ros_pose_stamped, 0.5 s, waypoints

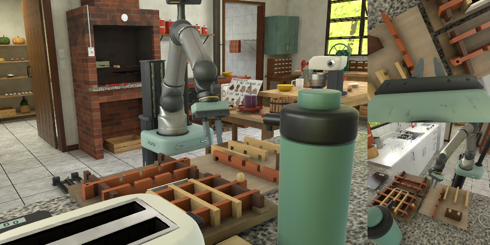R 624 -238 111, 33 -12 -94, -34 -94 0, 25. Base. Camera 1372 -896 395, -79 57 -22, 59 81 -3
pose: {position: {x: 0.6235, y: -0.2381, z: 0.1106}, orientation: {x: 0.969, y: -0.169, z: 0.175, w: 0.033}}
gripper: {position: 0.0255}
base: {forward: 0.0000, left: 0.0000, turn_left: 0.000}

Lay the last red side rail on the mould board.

pose: {position: {x: 0.6377, y: -0.1645, z: 0.0838}, orientation: {x: 0.985, y: 0.002, z: 0.175, w: -0.002}}
base: {forward: -0.0001, left: 0.0000, turn_left: 0.000}
